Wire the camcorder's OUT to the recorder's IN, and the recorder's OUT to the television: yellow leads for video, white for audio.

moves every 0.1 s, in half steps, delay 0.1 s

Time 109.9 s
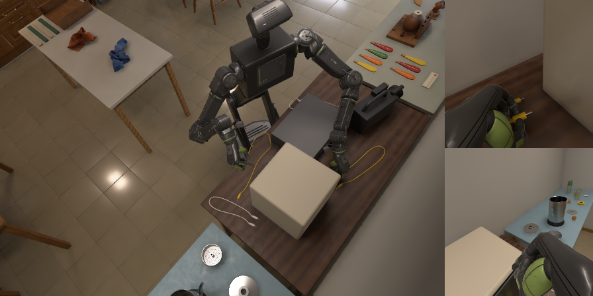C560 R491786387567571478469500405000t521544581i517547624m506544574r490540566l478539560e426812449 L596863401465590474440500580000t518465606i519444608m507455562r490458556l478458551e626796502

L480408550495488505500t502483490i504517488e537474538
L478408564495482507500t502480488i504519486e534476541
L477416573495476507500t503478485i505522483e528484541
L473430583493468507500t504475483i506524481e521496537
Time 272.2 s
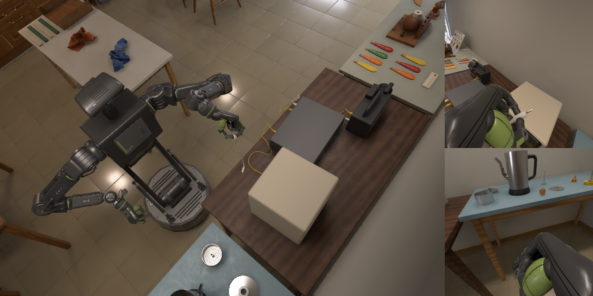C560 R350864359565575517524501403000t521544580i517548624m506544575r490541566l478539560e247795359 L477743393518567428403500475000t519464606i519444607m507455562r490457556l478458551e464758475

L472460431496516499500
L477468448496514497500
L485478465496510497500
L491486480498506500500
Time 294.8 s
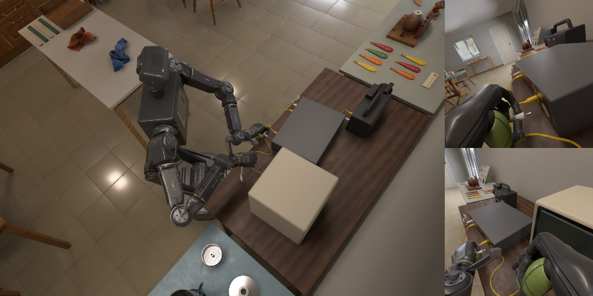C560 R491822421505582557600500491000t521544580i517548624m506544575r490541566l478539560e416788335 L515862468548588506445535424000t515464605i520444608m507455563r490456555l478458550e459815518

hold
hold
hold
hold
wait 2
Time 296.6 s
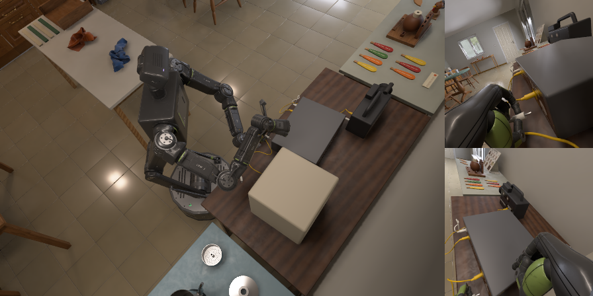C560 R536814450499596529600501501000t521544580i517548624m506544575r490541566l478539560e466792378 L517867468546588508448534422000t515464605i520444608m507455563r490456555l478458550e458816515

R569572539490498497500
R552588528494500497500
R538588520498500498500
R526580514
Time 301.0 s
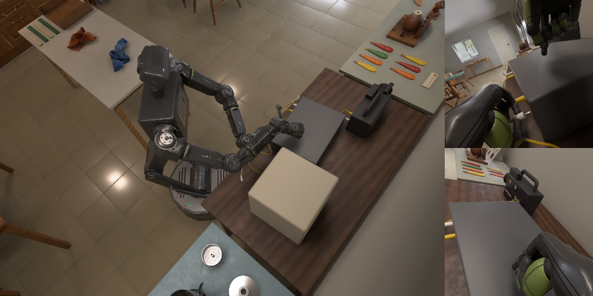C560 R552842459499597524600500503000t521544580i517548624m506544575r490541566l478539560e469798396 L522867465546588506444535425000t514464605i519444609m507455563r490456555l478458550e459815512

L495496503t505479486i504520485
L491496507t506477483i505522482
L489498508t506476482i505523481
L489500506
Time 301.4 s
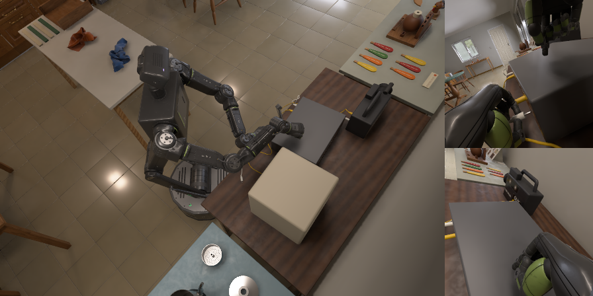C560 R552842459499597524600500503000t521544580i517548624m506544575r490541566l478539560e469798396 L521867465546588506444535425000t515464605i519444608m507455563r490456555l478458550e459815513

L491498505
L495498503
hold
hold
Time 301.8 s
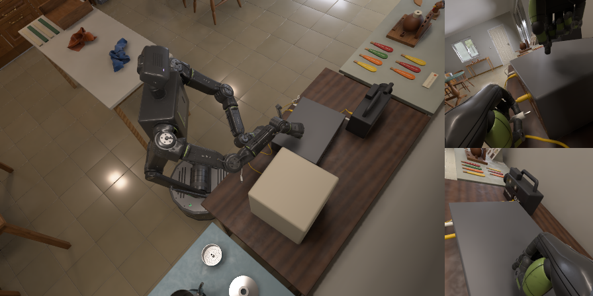C560 R552842459499597524600500503000t521544580i517548624m506544575r490541566l478539560e469798396 L520867466546588506444535425000t515463605i519444609m507455563r490456555l478458550e458815514

hold
hold
hold
L496498501
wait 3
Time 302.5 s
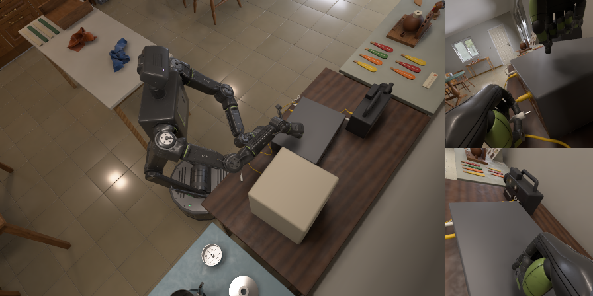C560 R552842459499597524600500503000t521544580i517548624m506544575r490541566l478539560e469798396 L520867466546588506444535425000t515463605i519444609m507455563r490456555l478458550e458816514

L502498500
L506498501
L506500499
L507500497
L507498495
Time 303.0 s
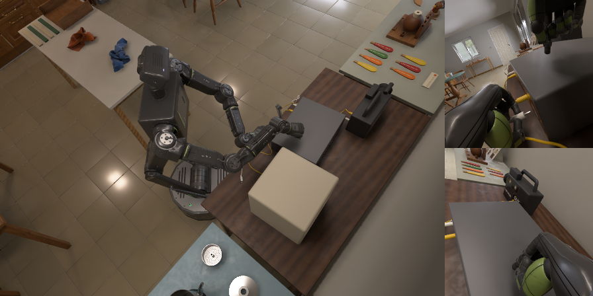C560 R552842459499597524600500503000t521544580i517548624m506544575r490541566l478539560e469798396 L521867466546588506444535425000t515463605i519444609m507455563r490456555l478458550e458815513

L505496495
L505498495
L505498497
L502498498
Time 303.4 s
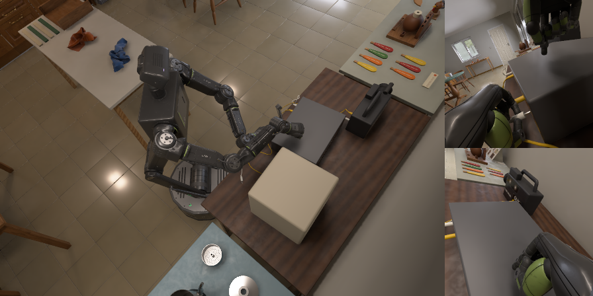C560 R552842459499597524600500503000t521544580i517548624m506544575r490541566l478539560e469798396 L523867465546588506444535425000t515463605i519444608m507455563r490456555l478458550e459815511

L502496498
Lt506474480i506526478
hold
hold
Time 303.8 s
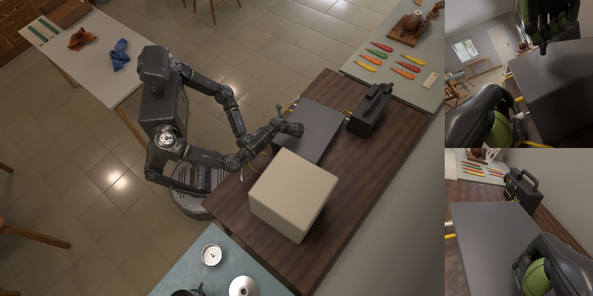C560 R552842459499597524600500503000t521544580i517548624m506544575r490541566l478539560e469798396 L523867465546588506444535425000t514463605i519444609m507455563r490456555l478458550e459815511

R498502498 Lt506475480
R499508496
R498516498
R500522500
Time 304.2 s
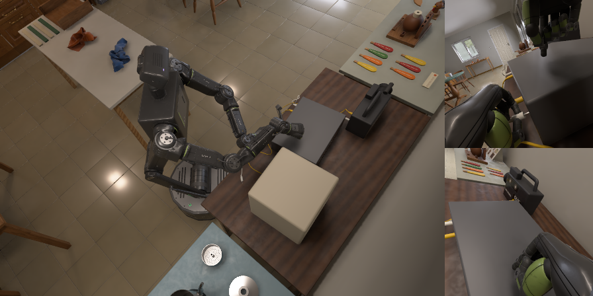C560 R552843459499597524600500503000t521544580i517548624m506544575r490541566l478539560e468798396 L523867465546588506444535425000t514463605i519444609m507455563r490456555l478458550e459815511

R498524502
R494524499
R492522499i500501500
R490528499
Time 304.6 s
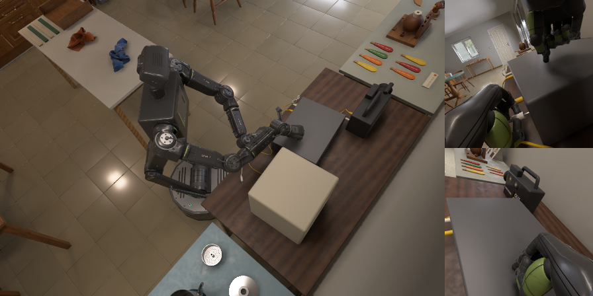C560 R552846459501597525600499503000t521544580i517547624m506544575r490541566l478539560e468800397 L523867465546588506444535425000t514463605i519444609m507455563r490456555l478458550e459815511

R490532499
R488536498i499503501
Ri499504502
hold
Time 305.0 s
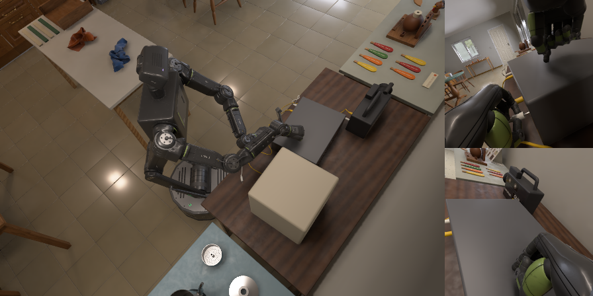C560 R553847459502597525600497503000t521544580i518546624m506544575r490541566l478539560e468800397 L523867464546588506444535425000t514463605i519444609m507455563r490456555l478458550e459815511

Ri499503501
hold
hold
R488536498 L503498496500498500500
R486538498i499504501 L507498491500496500500
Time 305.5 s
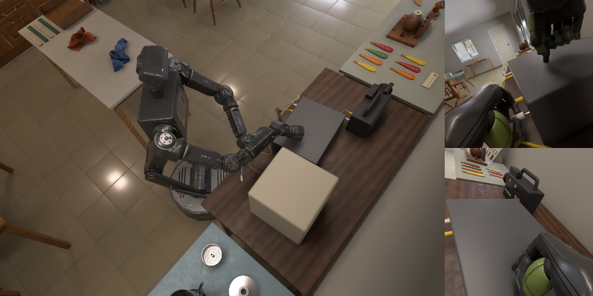C560 R553847459502597525600497503000t521544580i518546624m506544575r490541566l478539560e468800397 L523867464546588507444535425000t514463605i519444609m507455563r490456555l478458550e459815510

L510496487500494500500
Ri499505502 L512494486
Ri499503501 L515494484500496500500
Ri499503501 L515494484498496498500
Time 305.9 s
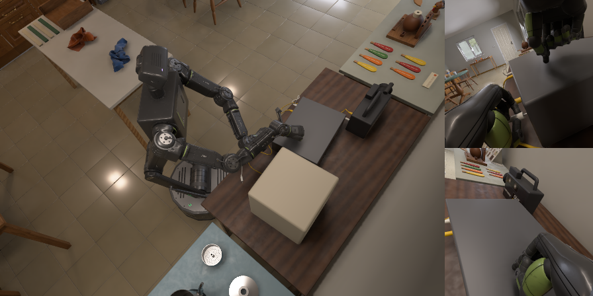C560 R553847458502597525600497503000t521544580i517548624m506544575r490541566l478539560e468800397 L525867463545589509447535423000t512463605i519443609m507455563r490456555l478458550e459814505

Ri499504501 L513494484498498498500
hold
Ri500501501
hold
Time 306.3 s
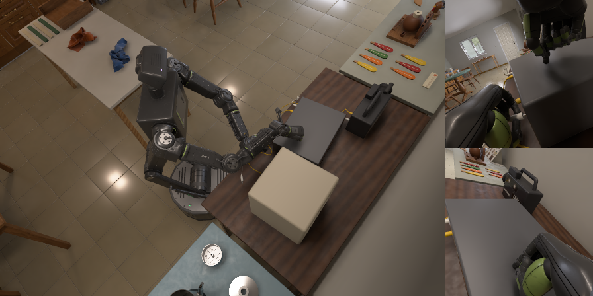C560 R553846458503597525600497502000t521544580i517550625m506544575r490541566l478539560e468800397 L525867462546588509449535421000t511462605i519443609m507455563r490456555l478458550e458814504

hold
R485544506i500501500 L509496491
R483548506i500497499 L512496490500500500500
Ri501496499 L514494486
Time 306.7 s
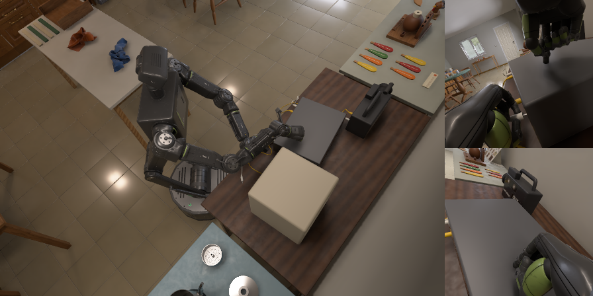C560 R553846458503597525600496502000t521544580i516553626m506544575r490541566l478539560e467800397 L526867462546588510449535421000t512462605i519444609m507455563r490456555l478458550e459813502

R483550506 L516494484
Ri501493498
Ri501494498 Lt510476482
L512496490
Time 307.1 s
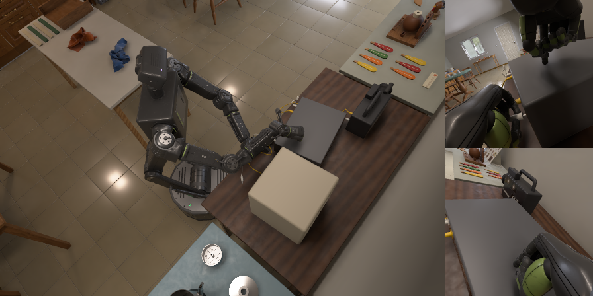C560 R553846457504597525600495502000t521544580i516555626m506544575r490541566l478539560e467800396 L527867461546588510450535421000t511462605i519444609m507455563r490456555l478458550e458813501

Ri501493498
Ri501492498
Ri502490497 L512496490
Ri502489497 L514494486500500500500
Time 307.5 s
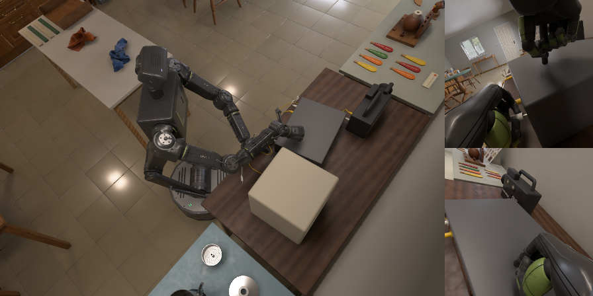C560 R553846457504597525600495502000t521544580i516556627m506544575r490541566l478539560e467800396 L527867460546588510450535421000t511462605i519444608m507455563r490456555l478458550e458812500

Ri502488497 L519494483
Ri502487496 L521494481
Ri503485495 L519492481
Ri503483495
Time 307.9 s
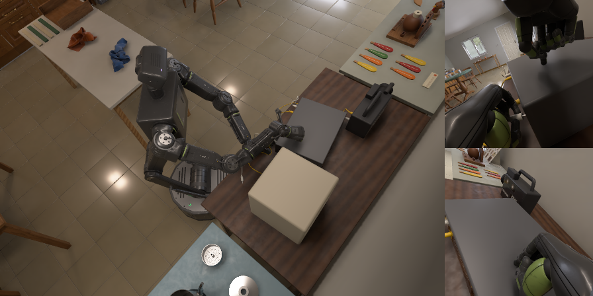C560 R553846457505597524600495502000t521544580i515558627m506544575r490541566l478539560e467800396 L529867459545589511450535421000t510462604i519444608m507455563r490456555l478458550e458811496

Ri503480494
Ri504478493
Ri504478493
Ri504477492 L514496490500500500500
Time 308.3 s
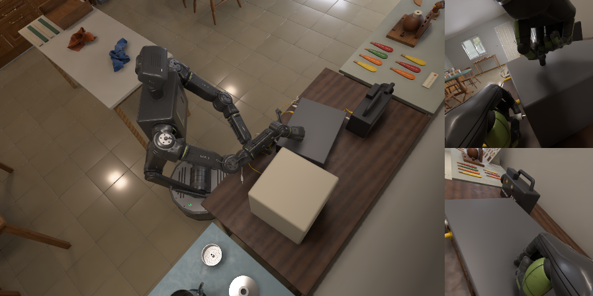C560 R554846457505597524600495502000t521544580i517556627m506544575r490541566l478539560e467800396 L529866458545589510450535421000t510462604i519444608m507455563r490456555l478458550e458811496

Ri503477490 L516494488500496500500
Ri502480492 L516492484500496500500
Ri503480491 L516492484500496500500
Ri503482492 L516492486500498500500
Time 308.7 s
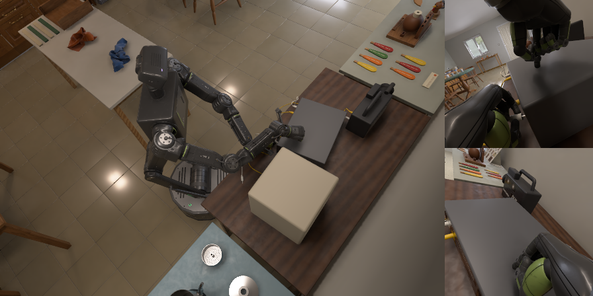C560 R554847458504597525600496502000t521544580i518546624m506544575r490541566l478539560e468800397 L530866457544589513453535419000t509462604i519444608m507455563r490456555l478458550e457810491

Ri504482491 L516492486500500500500
Ri503483491
Ri503483492
Ri503485492
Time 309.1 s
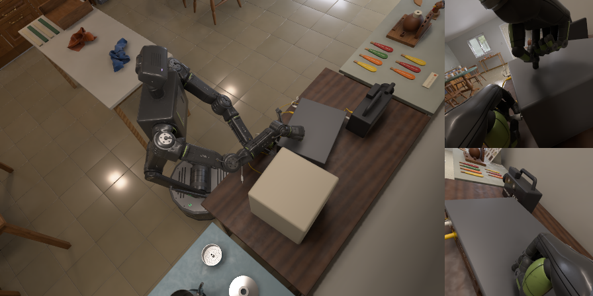C560 R554847458503597525600496502000t521544580i518544623m506544575r490541566l478539560e468800397 L530866457543589514455535418000t508462604i519444608m507455563r490456555l478458550e457809489

Ri503486493
hold
R479542505i503487494 L512494488
R481534505i503488494 L505494495
R483526506 L498494498
R485516506i503487494 L498496498
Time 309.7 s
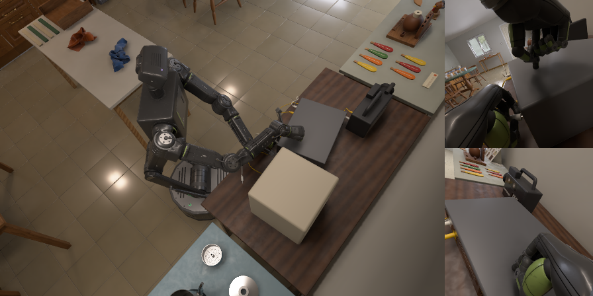C560 R553847458502597525600497502000t521544580i518544623m506544575r490541566l478539560e468800397 L530866457544589513454535418000t508462604i519444608m507455563r490456555l478458550e457810491

R487502504i502492496
R490486502 L499494496
R496472501
R498468502i499504502
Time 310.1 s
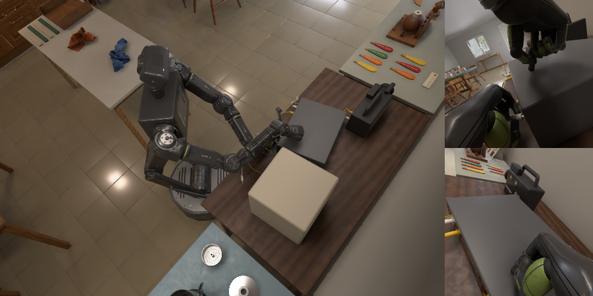C560 R552846459499597524600500503000t521543580i519537620m506544575r490541566l478539560e468799397 L530866457544589513454535418000t509462604i519444608m507455563r490456555l478458550e458810492

R498478500i499507503
Ri499507503
Ri499507503
Ri499504502
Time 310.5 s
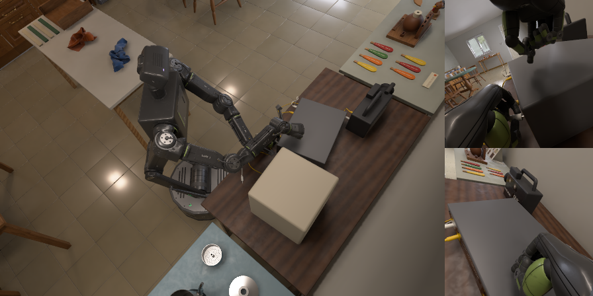C560 R552842459499597524600500503000t521544580i518544623m506544575r490541566l478539560e468798396 L530866457544589513454535418000t509462604i519444608m507455563r490456555l478458550e457810492

Ri499503501
hold
hold
R496496501
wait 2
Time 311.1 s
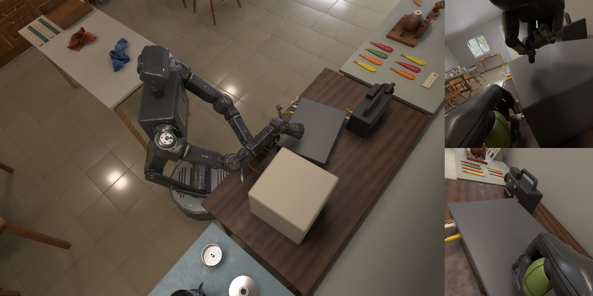C560 R552842459499597524600500503000t521544580i517547624m506544575r490541566l478539560e468798396 L530866457544589513454535418000t509462604i519444608m507455563r490456555l478458550e457810492

L499496496
L499498494500502498500t511479486i505523482
L499500494t510483489i504520486m500499499r500500499l500499500
L497500491498504498500t509487492i503516489m500499498l500499499
L497500491t508491495i502512492
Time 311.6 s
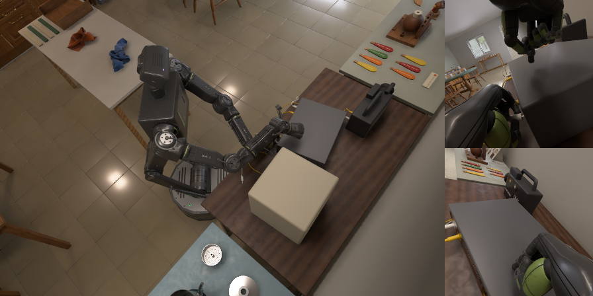C560 R552842459499597524600500503000t521544580i517547624m506544575r490541566l478539560e468798396 L530866457544589513454535418000t510462604i519444608m507455562r490457555l478458550e457810492

L498500490498504498500t507495498i501509495
L499500492t506496498i501508495m500500501l500500501
Lt505496498i501507496r500500501
Lt503497498
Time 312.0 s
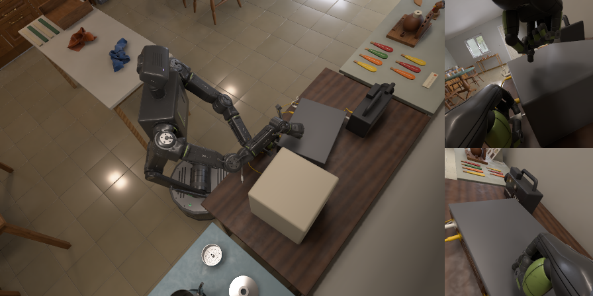C560 R552842459499597524600500503000t521544580i517547624m506544575r490541566l478539560e468798396 L529867456546588512453535419000t513464605i519443608m507454561r490457555l478457550e457811492

Lt502497499i501506497
Lt502498499l501501500
L499496496503500505500m500501501
L499496496504498511500
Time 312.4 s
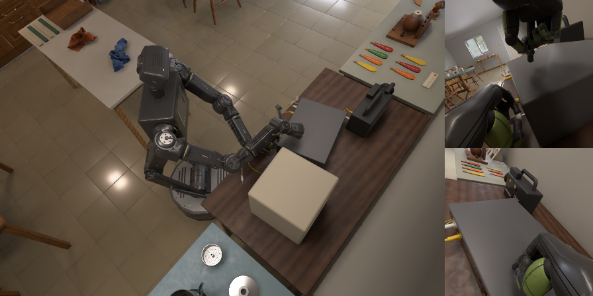C560 R552842459499597524600500503000t521544580i517547624m506544575r490541566l478539560e468798396 L529867456545588512453535419001t514464605i519443608m507454562r490457556l478458551e457810491

L498496498506496511500
L498494498506496511500i501505498l500500501
L498494498505498507500t501498499r500501501
L498496498m500500501
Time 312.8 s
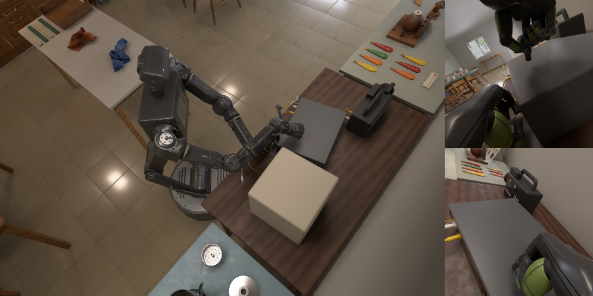C560 R552842459499597524600500503000t521544580i517547624m506544575r490541566l478539560e468798396 L529867456537591517452535419001t515465605i519443608m507455563r490457556l478458551e457808487

hold
hold
L498496500
L498494500t500494497i501508496m500500501r500500501l501500501
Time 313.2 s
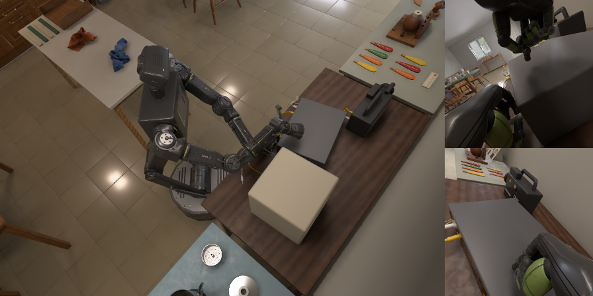C560 R552842459499597524600500503000t521544580i517547624m506544575r490541566l478539560e468798396 L529867456537591518452535419001t515465605i519443609m507455564r490458557l478458551e457808487

Lt500490495i502512493
Lt500489494i502513492m500500499r499500500l501500500
L498496500500500500500t501489494r500500499l500500499
hold
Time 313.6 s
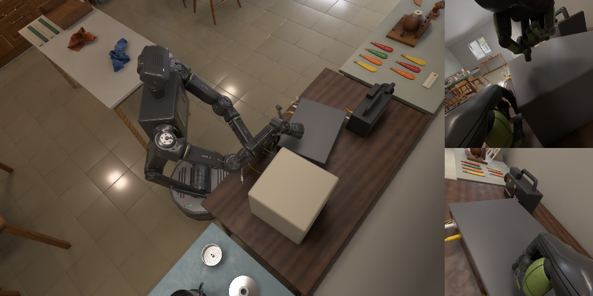C560 R552842459499597524600500503000t521544580i517547624m506544575r490541566l478539560e468798396 L529866457537591518453535419000t514464605i521443608m507455564r490458557l478458552e457808488

Lt501489494r500499499
hold
hold
L487498506498502498500
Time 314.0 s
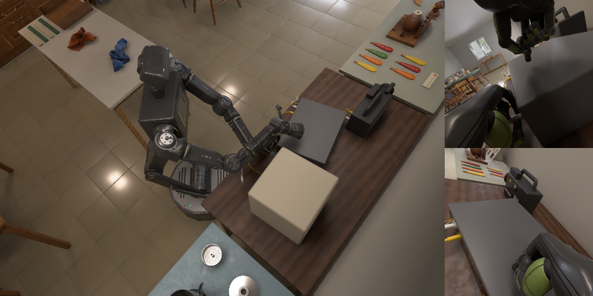C560 R552842459499597524600500503000t521544580i517547624m506544575r490541566l478539560e468798396 L529866456537591518453535419000t514464605i520443609m507455563r490457556l478458551e457808487

L474498512495504493500e509518548
L462498509491508493500
L458498500488514496500
L455496479483522504500
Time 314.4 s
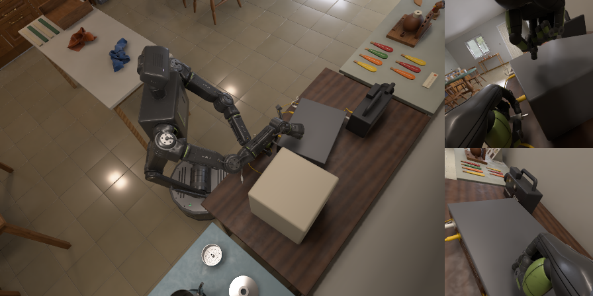C560 R552842459499597524600500503000t521544580i517547624m506544575r490541566l478539560e468798396 L523866457541590511450533420000t513464605i520443608m507455563r490457556l478458551e458813500

L454496459481530507500t502491495i501511494r500500499
L456498443478536511500t502492496i500510495
L455502433480542515500t503496498i498505497m500500499e502504525
L464502430482544515500i496503498e506496515
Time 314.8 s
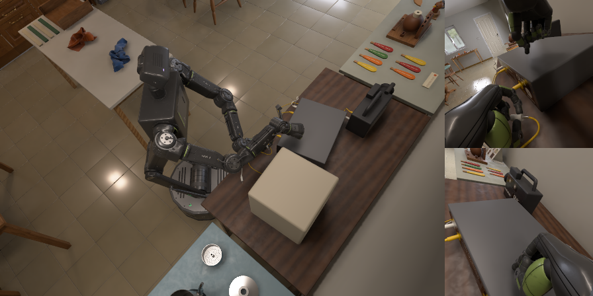C560 R552842459499597524600500503000t521544580i517547624m506544575r490541566l478539560e468798396 L514866446535593488430517431000t512464605i521445608m507455563r490457556l478458551e458816507

L472506431485544516500t504494497i500506497
L477510440489540517500t502493496i501508495
L483512451492530513500t501492495i502510494
L493518469495518507500t501490495i502511494
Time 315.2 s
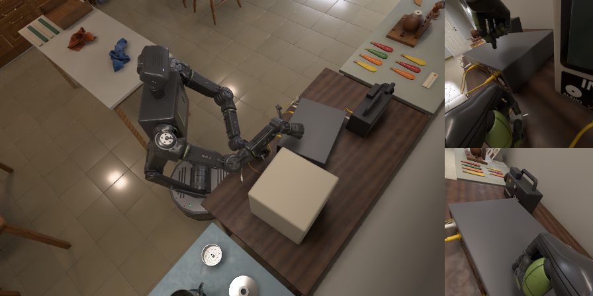C560 R552842459499597524600500503000t521544580i517547624m506544575r490541566l478539560e468798396 L507868431517594471411502455000t514465606i519444609m507455562r490457556l478458551e458815507

L498524484
L499516494i500510494
Li498508495
Lt503492496i499507496
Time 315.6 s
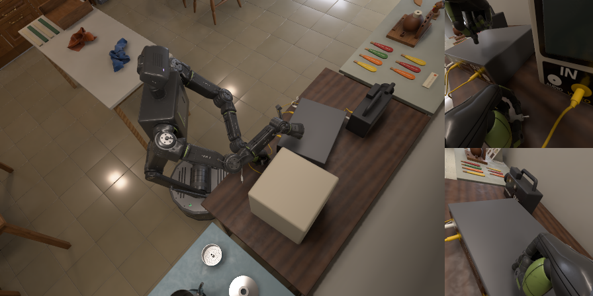C560 R552842459499597524600500503000t521544580i517547624m506544575r490541566l478539560e468798396 L507872427514594469409500459000t512464606i519444609m507455562r490457556l478458551e457816505

Lt504494497i502507496
L499498504
L499502504
L497504504
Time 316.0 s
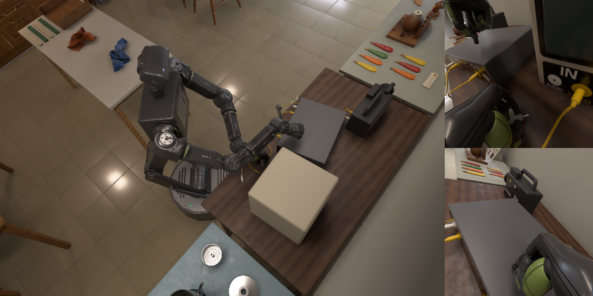C560 R552842459499597524600500503000t521544580i517547624m506544575r490541566l478539560e468798396 L507872427514594469409500459000t514465606i520444609m507455562r490457556l478458551e457816506

L497506504
L497506504
L497506504
L497506504
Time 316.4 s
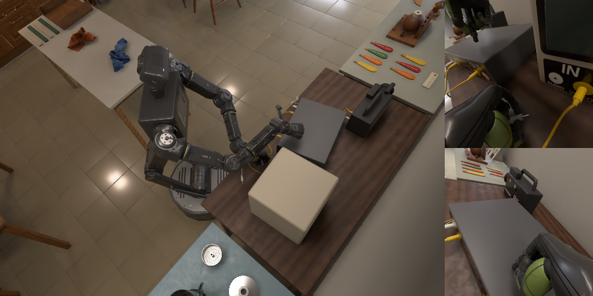C560 R552842459499597524600500503000t521544580i517547624m506544575r490541566l478539560e468798396 L507874427514594468409500459000t514465606i520444609m507455562r490457556l478458551e456817506

L498506502
L498504502
L498498502t501493496
Lt501492496i500508496
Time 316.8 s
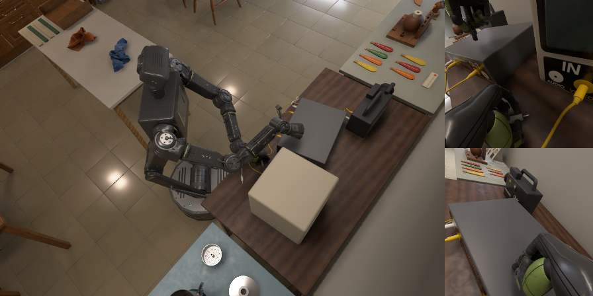C560 R552842459499597524600500503000t521544580i517547624m506544575r490541566l478539560e468798396 L507875428514594469409500459000t514465606i520444608m507455562r490457556l478458551e456817506

hold
hold
Li502509495
hold
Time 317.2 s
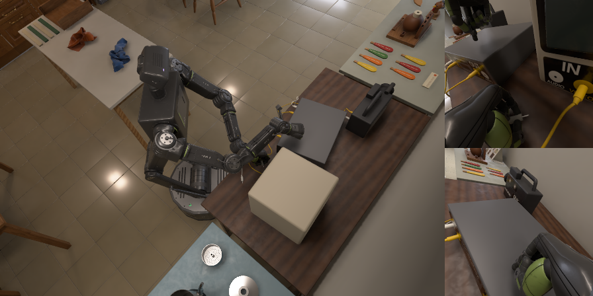C560 R552842459499597524600500503000t521544580i517547624m506544575r490541566l478539560e468798396 L507875428514594469409500459000t513465606i518444609m507455562r490457556l478458551e456817506

Lt502494497i502507496
Lt500498499i500503499
Lt500501500i500499500
Lt500503500i499497500
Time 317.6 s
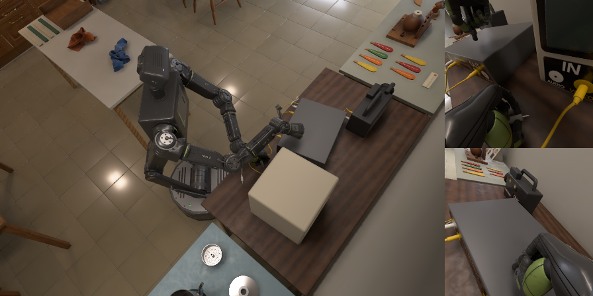C560 R552842459499597524600500503000t521544580i517547624m506544575r490541566l478539560e468798396 L507875428514594469409500459000t513465606i519444609m507455562r490457556l478458551e456817506

Lt500506502i499495500
Lt501510501i498489499m500501505r500501502l500500502
Lt503509501i499492499m500502507r500502506l500501503
Lt504507500i499496499m500501509r500501504l501503504
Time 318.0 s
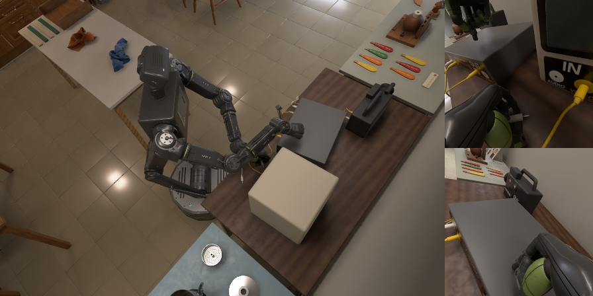C560 R552842459499597524600500503000t521544580i517547624m506544575r490541566l478539560e468798396 L507875428514594469409500459012t514472606i518435608m507456565r490458557l478459552e456817506

Lt504504500r500503504l501502505
L498496502t502500500m499499504r500502504l500500503
Lt500496500l500500503
L500496502m500500502
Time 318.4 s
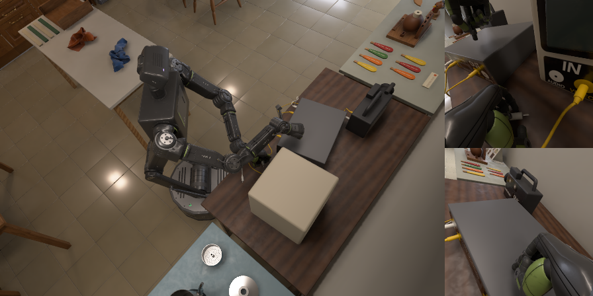C560 R552842459499597524600500503000t521544580i517547624m506544575r490541566l478539560e468798396 L507875428514594469409500459017t518477607i517433608m506456573r490461563l478461557e456817506

Lr500500502l501500502
L497490504491502495500t500498500m500500501
L497484508481504491500r500499501
L496486516475510490500r500499501
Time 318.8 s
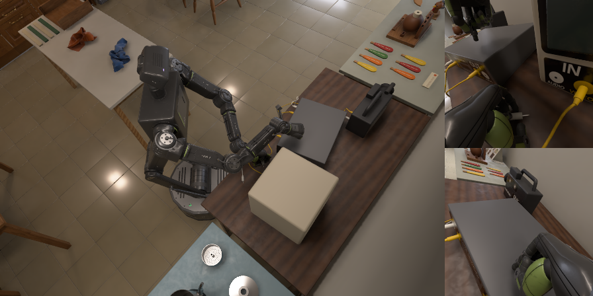C560 R552842459499597524600500503000t521544580i517547624m506544575r490541566l478539560e468798396 L507874428516592464408500460012t517472606i517433608m506457574r490461565l479461559e456818510

L495492521475518490500
L493496521479518493500
L493496517482512495500
L497496510488506496500
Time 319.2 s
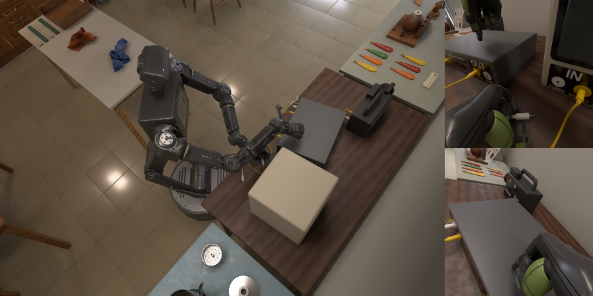C560 R552842459499597524600500503000t521544580i517547624m506544575r490541566l478539560e468798396 L506872431516584448404500471012t517472606i517433608m506457574r490460566l479461559e454820523

hold
hold
hold
hold
L498498500500502500500
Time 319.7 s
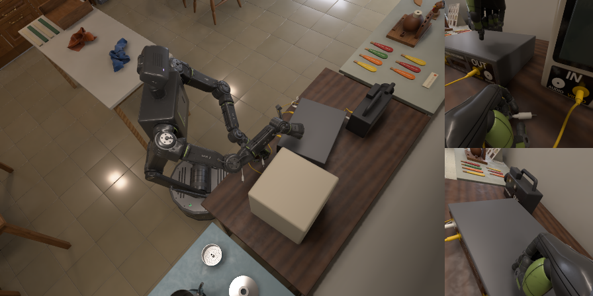C560 R552842459499597524600500503000t521544580i517547624m506544575r490541566l478539560e468798396 L506872432516582445404500472012t517472606i517433608m506457574r490460566l479461559e454820525

L503498496500508500500
L507500495500516500500
L507502493500520500500e519480507
L507502493500522500500
